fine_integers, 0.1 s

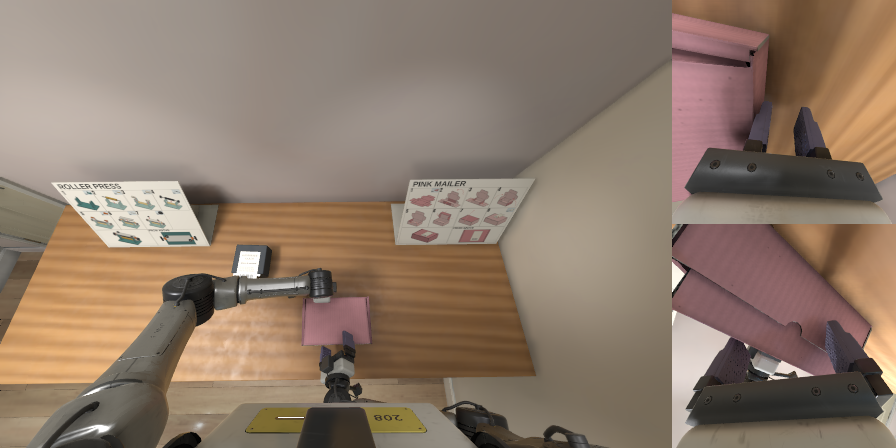R 117 -2 93, 77 2 -64, -49 67 -56, 94. L 291 46 57, 0 0 -100, 100 2 0, 30. Base. Head 0 69. Camera 216 0 908, 36 0 -93, 0 -100 0
11738,-193,9321,-9507,20990,-4210,9400,29110,4574,5715,22020,22396,28,3003,0,0,0,-17,11983

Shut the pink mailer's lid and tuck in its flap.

11543,-250,6980,-9516,21027,-4310,9400,28986,4581,5684,22040,22388,23,3002,-3,3,2,-10,11981
